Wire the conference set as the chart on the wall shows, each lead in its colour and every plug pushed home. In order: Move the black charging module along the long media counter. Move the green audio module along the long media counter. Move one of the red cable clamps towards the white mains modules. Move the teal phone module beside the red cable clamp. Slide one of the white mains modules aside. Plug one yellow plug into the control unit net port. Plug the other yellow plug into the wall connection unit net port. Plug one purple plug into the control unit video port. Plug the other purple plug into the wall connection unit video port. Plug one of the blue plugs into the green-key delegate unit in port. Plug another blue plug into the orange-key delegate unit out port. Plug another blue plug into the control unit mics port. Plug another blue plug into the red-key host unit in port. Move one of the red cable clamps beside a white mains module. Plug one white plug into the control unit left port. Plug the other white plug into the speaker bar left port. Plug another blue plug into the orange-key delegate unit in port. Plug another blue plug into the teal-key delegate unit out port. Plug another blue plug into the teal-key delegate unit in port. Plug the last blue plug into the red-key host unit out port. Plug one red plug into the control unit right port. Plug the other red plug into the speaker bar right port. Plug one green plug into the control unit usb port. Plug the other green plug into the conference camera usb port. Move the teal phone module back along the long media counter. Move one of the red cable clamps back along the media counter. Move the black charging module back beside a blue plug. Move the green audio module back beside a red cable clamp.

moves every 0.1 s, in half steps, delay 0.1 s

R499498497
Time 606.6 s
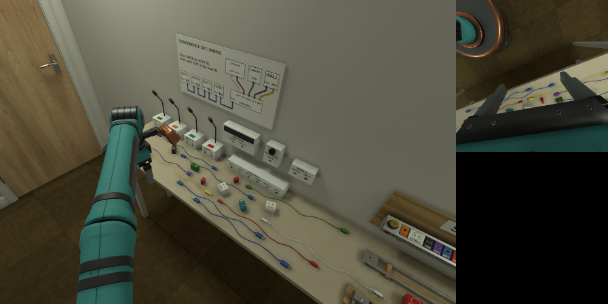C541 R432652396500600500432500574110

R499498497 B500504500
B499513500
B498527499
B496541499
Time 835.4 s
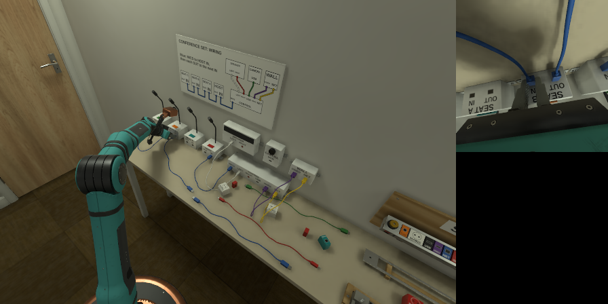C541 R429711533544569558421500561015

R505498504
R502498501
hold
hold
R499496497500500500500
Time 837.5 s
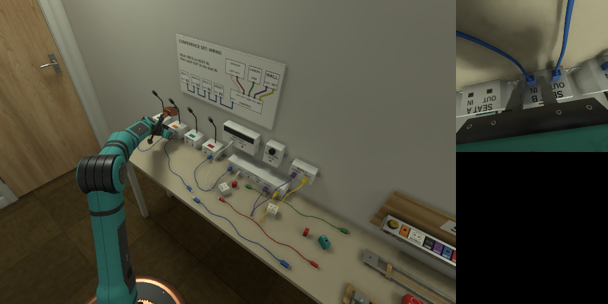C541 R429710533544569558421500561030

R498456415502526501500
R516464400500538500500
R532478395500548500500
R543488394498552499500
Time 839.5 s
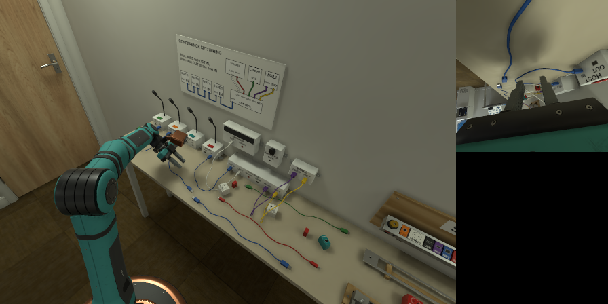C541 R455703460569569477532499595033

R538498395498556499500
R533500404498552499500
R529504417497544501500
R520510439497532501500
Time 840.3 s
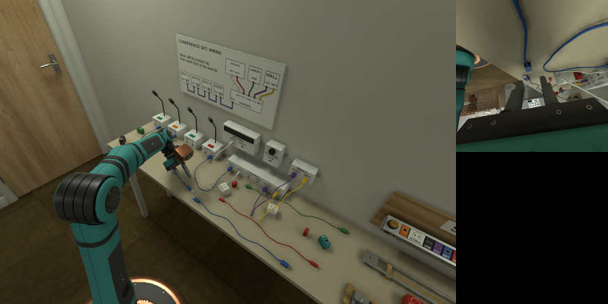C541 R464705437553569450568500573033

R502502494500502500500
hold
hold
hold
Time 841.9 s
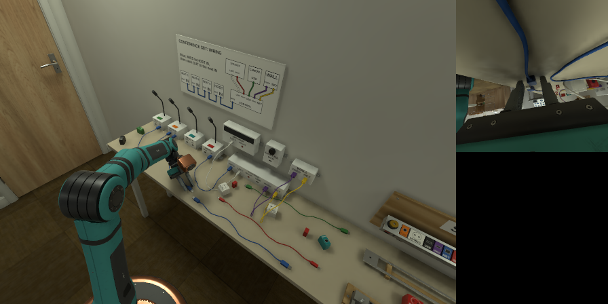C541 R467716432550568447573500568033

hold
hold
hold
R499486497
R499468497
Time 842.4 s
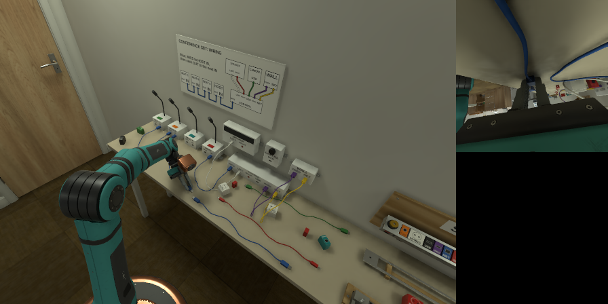C541 R467716432550568447573500568015

R497444503500494500500
R493422515500486500500
R486416529500472500500
R480426542500462500500
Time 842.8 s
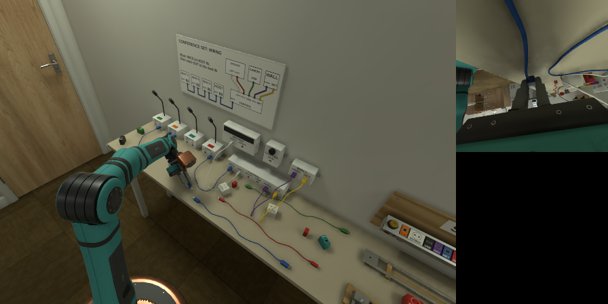C541 R467710432551568448571500570015

R475444551500452500500
R473458557500448500500
R473466558501446498500
R472470560501446498500
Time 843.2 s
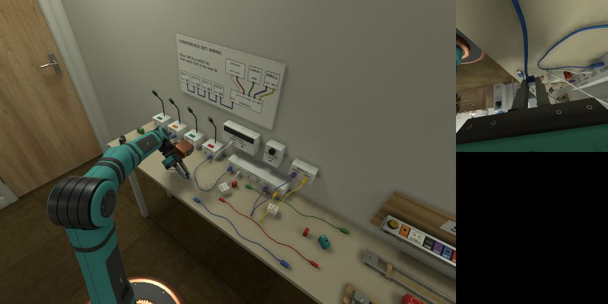C541 R463700440561568460555501584015

R472472560503444499500
R470474562502444501500
R469478564502444501500
R468482567502444501500
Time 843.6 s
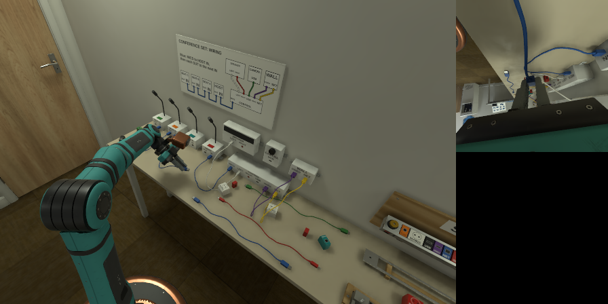C541 R459696449570568478529501596015

R469488570502446501500
R468492574502446501500
R469496576502446501500
R468502580502444501500
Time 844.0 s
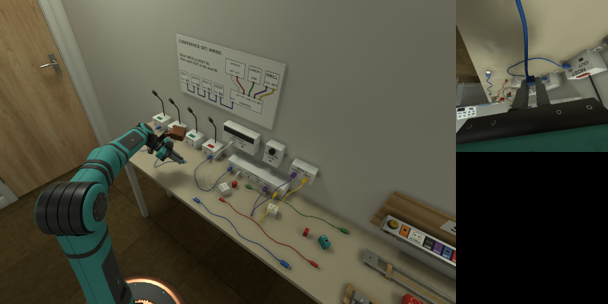C541 R454694460573568499501501600015

R467508584502444501500
R465516588502444501500
R466522592502444501500
R465526594502444501500
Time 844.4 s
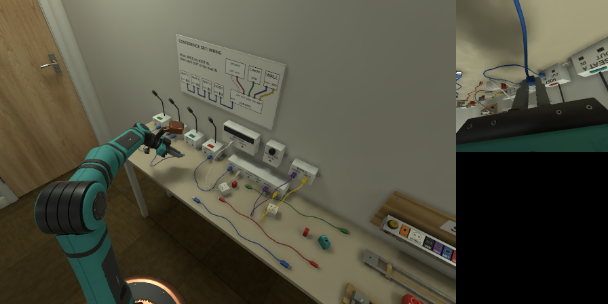C541 R449695472570568520472501596015

R465530594502444501500
R465532596502444501500
R467534596502446501500
R466536598502446501500
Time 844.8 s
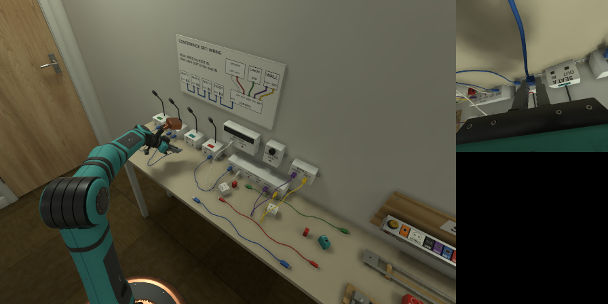C541 R444700487562568539446501584015

R475538597501450503500
R488544595501458503500
R503542581501468503500
R513534559
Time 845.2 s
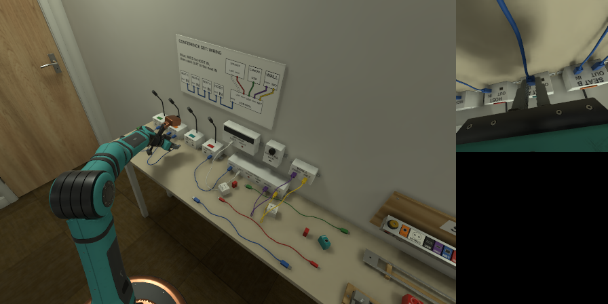C541 R440706502549569553426501567015

R514522536
R511512518
R508506509
R505502504
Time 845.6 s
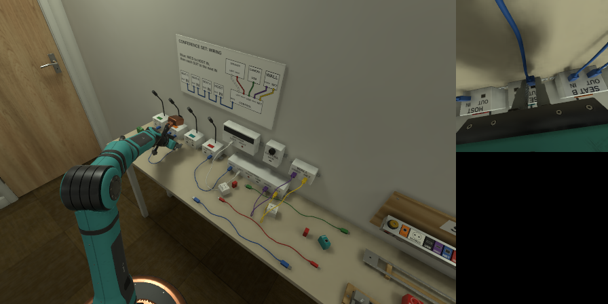C541 R441711510544569558420500561015

hold
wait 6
R501496496
hold
hold
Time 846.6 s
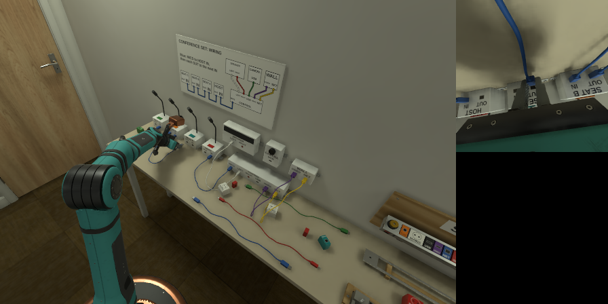C541 R442711511544569558420500561015

R503496499
R506496502
R509496505
R512496508
R512496508
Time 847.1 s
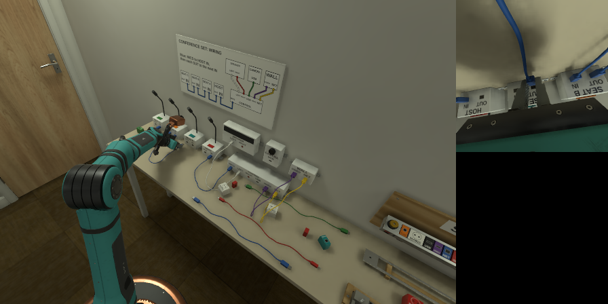C541 R443711511544569558420500561015

R512494508
R512494508501500503500
R512494508
R512496508
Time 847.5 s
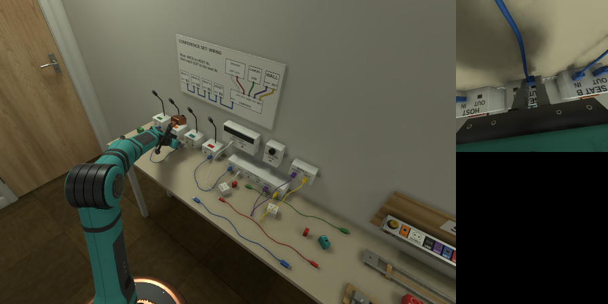C541 R445711513544569558420500561015

R512496508
R512496508
R512496508
R510496509
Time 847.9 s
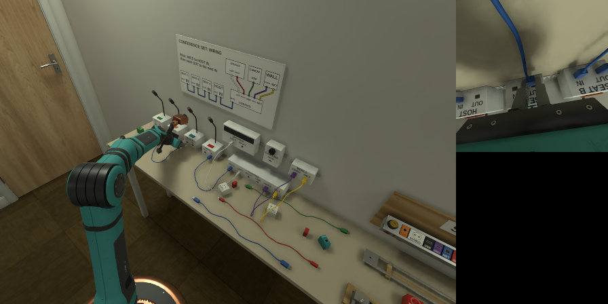C541 R447711514543569558420499561015

R510496509
R510496509
R511496510
R511496512
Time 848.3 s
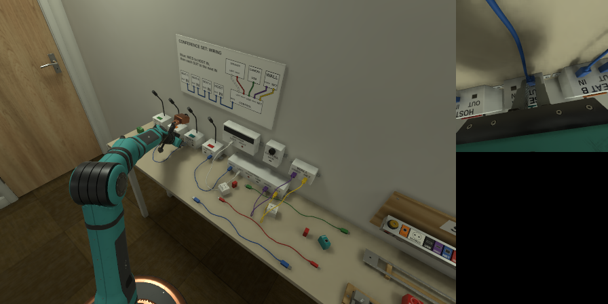C541 R448711516544569558420499561015

R513496513
R513496513
R512496514
R512498514
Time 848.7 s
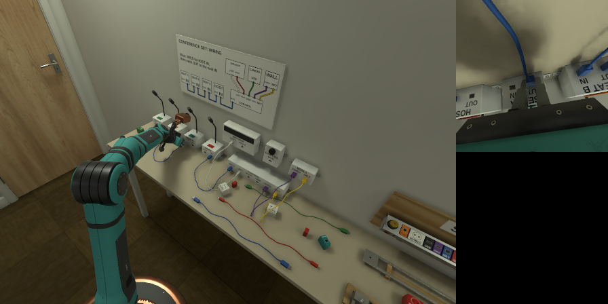C541 R449711517543570557420499561015

hold
R501496498500500500500
hold
R501496498503500499500
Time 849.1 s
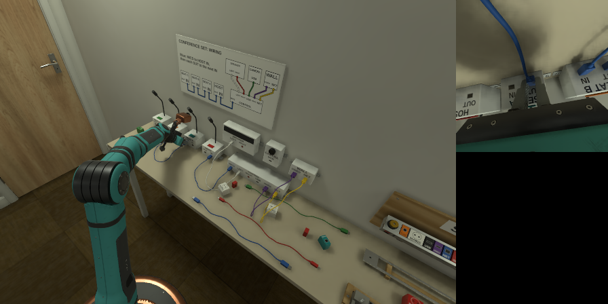C541 R450711518543570557420499560015

hold
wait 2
R501496498500500500500
hold
hold
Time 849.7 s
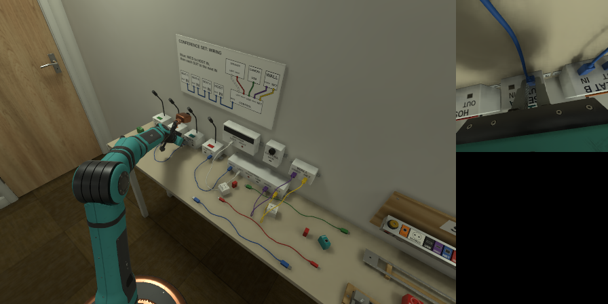C541 R450711518543569558420499560015

hold
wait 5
R499496497500500500515
hold
hold
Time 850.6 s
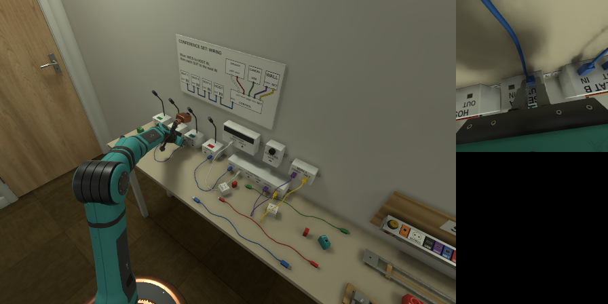C541 R450711518543570558420499560018

hold
R496492492
R491482482501500498500
R481468462501498498500
R470456438501494498500
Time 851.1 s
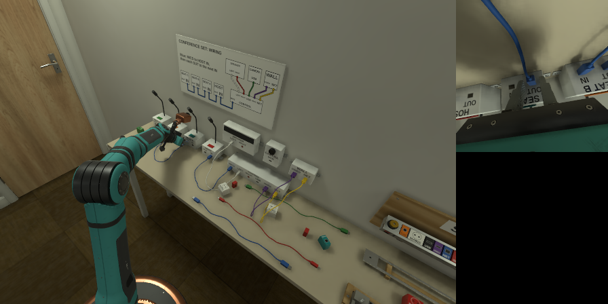C541 R449710518543570558420499560030

R466454409501486498500
R466462384500478500500
R470474364500472500500
R471482354500466500500
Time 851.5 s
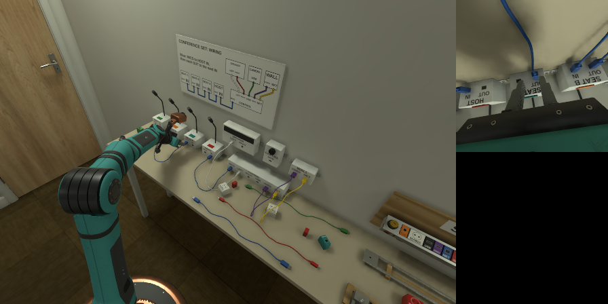C541 R445704507540569560417500556030

R475486351500464500503
R477488350500462500500
R484490354500460500500
R492492367500462500500
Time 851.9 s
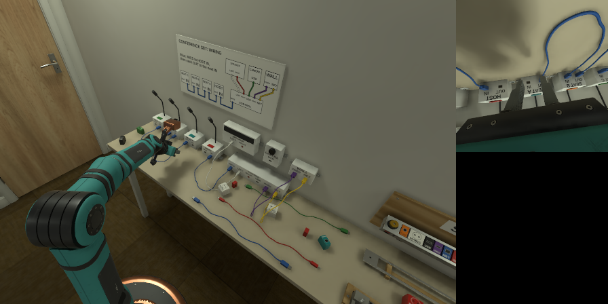C541 R441702485529569567408500540033

R500492378500462500500
R505494392499464502500
R510496404499466502500
R514496412500466500500
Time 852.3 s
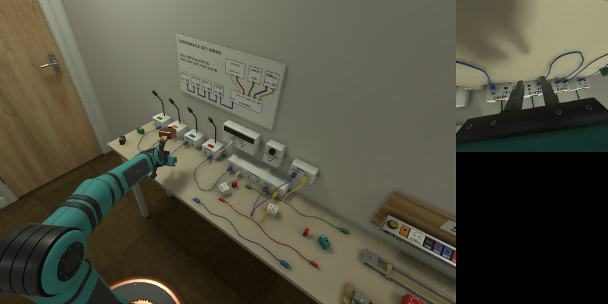C541 R440701466515569571402500521033

R518496418500468500500
R520496418500466500500
R523496417500464500500
R526494412500460500500
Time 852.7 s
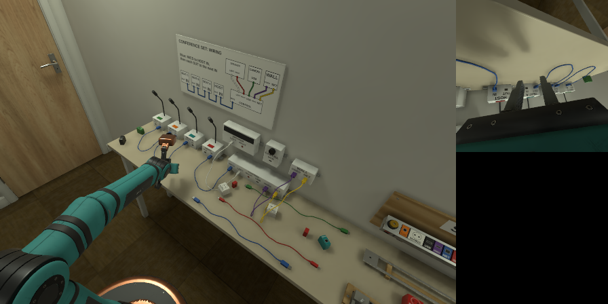C541 R443701451501569572400500501033

R529494402500456500500
R534494395500452500500
R540496391502448501500
R545496395502446501500
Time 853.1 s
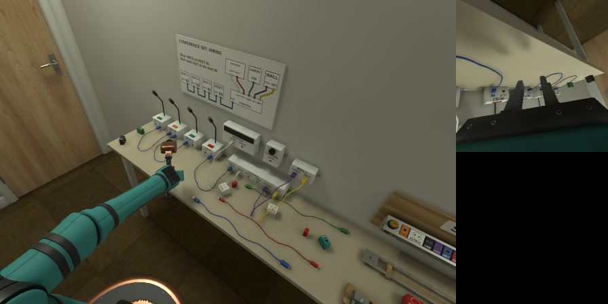C541 R447701439487569571402500482033

R553498401502446501500
R562500411500446500500
R571502422498448499500
R585504437498448499500
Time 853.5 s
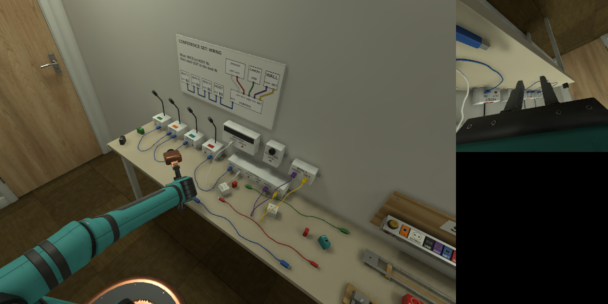C541 R455701423468568566410501456033

R598506452498448499500
R603510466498450499500
R600514476498454499500
R581516482498462499500
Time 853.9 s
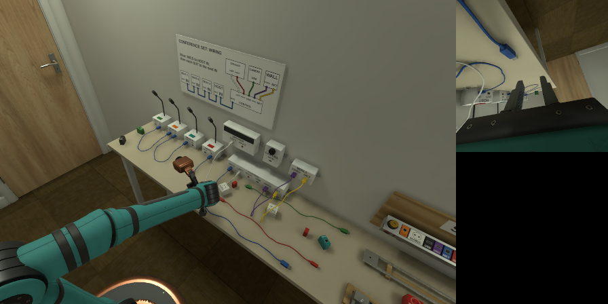C541 R469701415452568555425501434033

R557520487498474499500
R532518491498484499500
R516514495
R509508497498496499500
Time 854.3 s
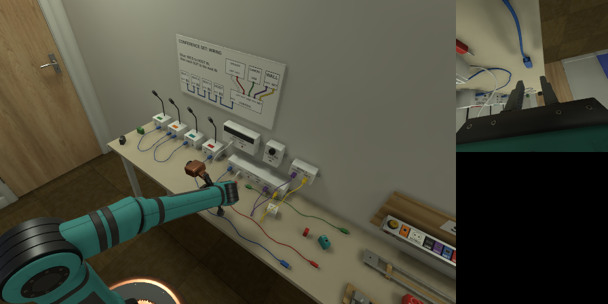C541 R479704413443568547437501422033

R505506497
hold
hold
hold
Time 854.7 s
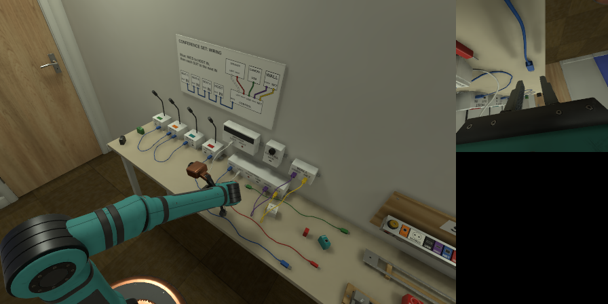C541 R481705413443568545439501421033

hold
hold
hold
R497498501
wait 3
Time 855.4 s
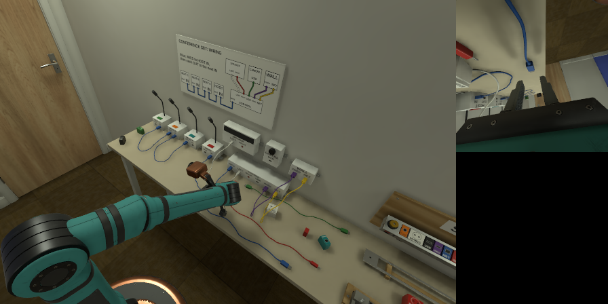C541 R480706413443569545439501421033

hold
R492510504
R484520510499500502500
R479538514
R476546515
R481544513
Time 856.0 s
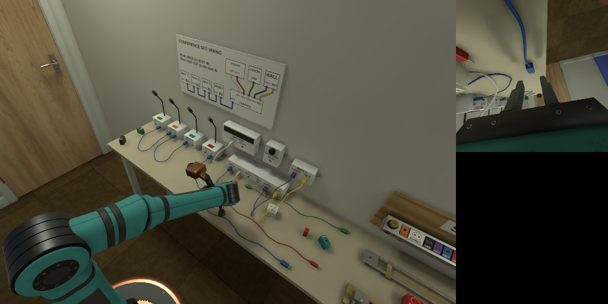C541 R479708414442568545439500421033

R487536506
R495524503
R498514499
hold
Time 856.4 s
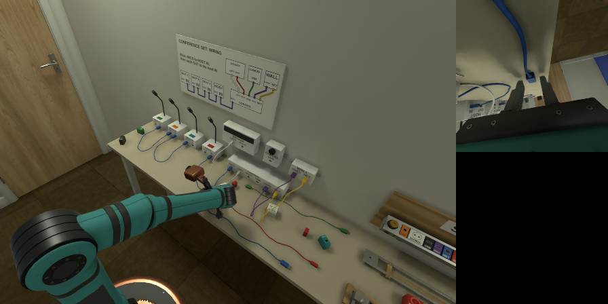C541 R477715416442568545439500421033

hold
hold
R498498499500500500467
hold
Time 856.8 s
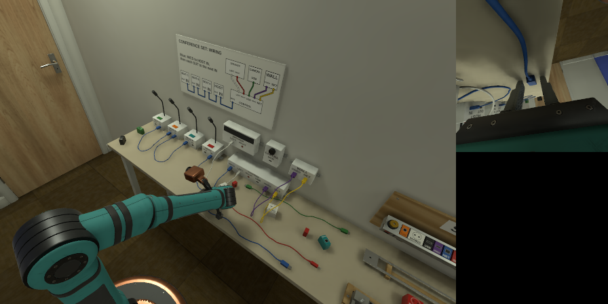C541 R477716416442568545439500421033

hold
hold
R499488497
R499470497
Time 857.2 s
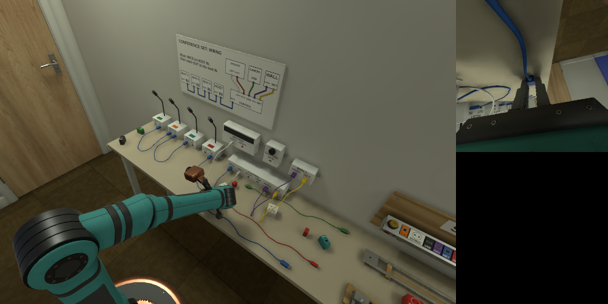C541 R476716416442568545439500421015

R493446508500504500500
R481424525500510500500
R462422553500522500500
R439436583500534500500
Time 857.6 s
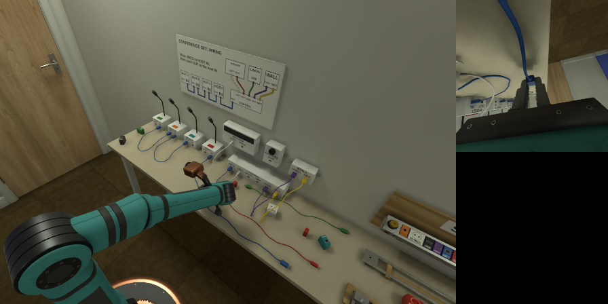C541 R475707419444568547436499423015

R421458607502542501500
R413472621502548501500
R409480626504552501500
R409482626504552499500
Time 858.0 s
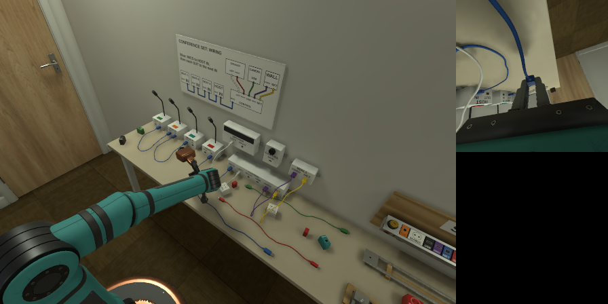C541 R464702433454569556422499437015

R411484627504554499500
R413484625503554499500
R421486622503554499500
R433490615503554499500
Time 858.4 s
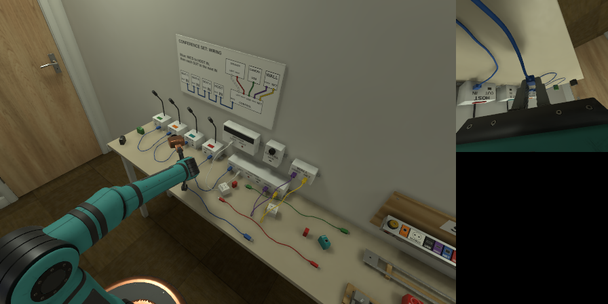C541 R451700453471569566408499461015

R447496605503554499500
R464500593504552501500
R475502582504548501500
R486502569504544499500
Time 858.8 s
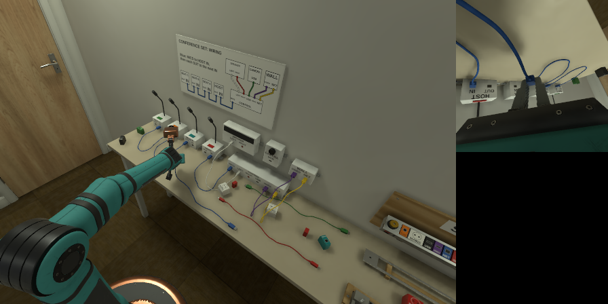C541 R443700470493569572400499491015

R493504561503540499500
R497504554503538499500
R503506549502536501500
R505506548502538501500
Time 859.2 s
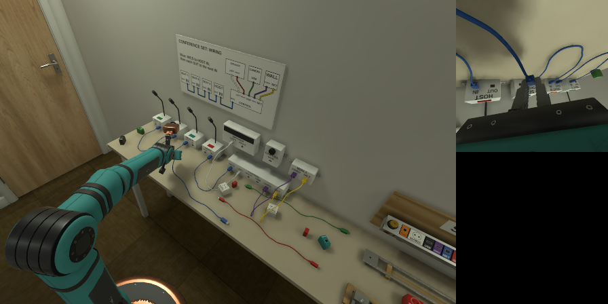C541 R442701479508569572401500512015

R508508547502538501500
R511512550501544498500
R516512556501548498500
R520516563501552498500
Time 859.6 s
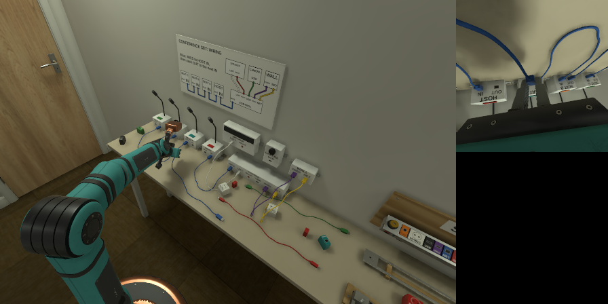C541 R443703486521569569404499529015

R525518567503552499500
R530526571503546499500
R535532568503538499500
R530530556503526499500
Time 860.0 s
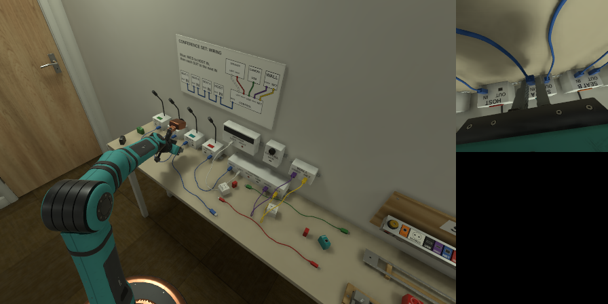C541 R447707496538569562415500553015

R523522539
R514512521
R509504511
R504502506500500500500
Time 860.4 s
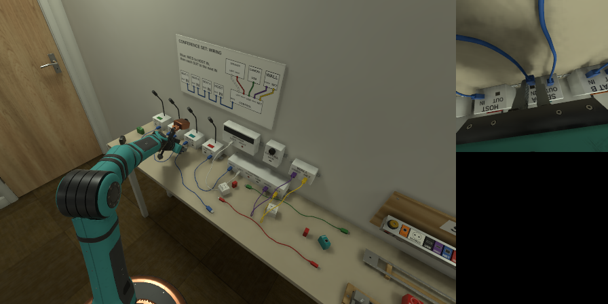C541 R451711503544568559420500560015

hold
hold
R501498498
hold
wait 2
